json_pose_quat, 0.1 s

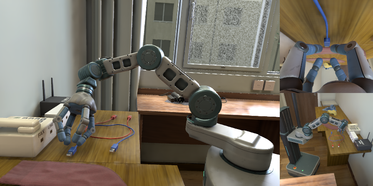R 569 267 49, -26 63 -73, -85 21 49, 36, tips 0 -27 158, 28 0 157, 0 27 158, -27 0 157. Base. Camera 167 639 321, 41 -89 -21, -90 -43 6
{"arm": {"position": [0.569, 0.267, 0.049], "rotation": [0.072, -0.516, 0.773, 0.362], "gripper": 0.036, "thumb": [0.000, -0.027, 0.158], "index": [0.028, 0.000, 0.157], "middle": [0.000, 0.027, 0.158], "ring": [-0.027, 0.000, 0.157]}, "base": [0.000, 0.000, 0.000]}

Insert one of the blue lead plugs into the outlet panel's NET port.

{"arm": {"position": [0.568, 0.267, 0.038], "rotation": [0.078, -0.509, 0.763, 0.391], "index": [0.028, 0.000, 0.158], "middle": [0.000, 0.028, 0.158], "ring": [-0.028, 0.000, 0.158]}}
